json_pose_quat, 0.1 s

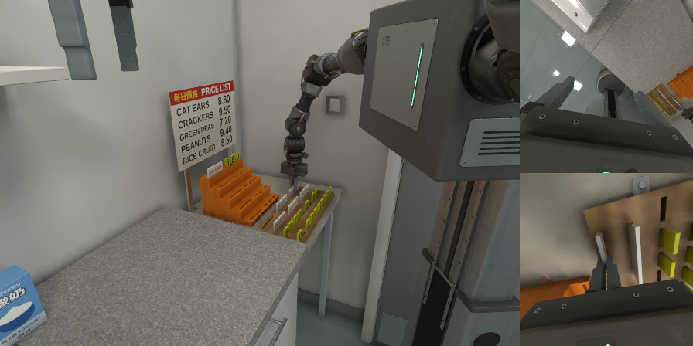R 228 -647 845, 0 0 -100, -87 49 0, 5. L 563 220 1422, 0 0 -100, 0 -100 0, 110. Base. Camera 405 584 1435, -2 -92 -38, -100 3 -2
{"right": {"position": [0.228, -0.647, 0.845], "rotation": [0.001, -0.507, 0.862, 0.001], "gripper": 0.005}, "left": {"position": [0.563, 0.220, 1.422], "rotation": [0.000, -1.000, 0.000, 0.000], "gripper": 0.110}, "base": [0.000, 0.000, 0.000]}

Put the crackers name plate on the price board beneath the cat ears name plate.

{"right": {"position": [0.229, -0.647, 0.863], "rotation": [0.002, -0.507, 0.862, -0.001], "gripper": 0.000}}
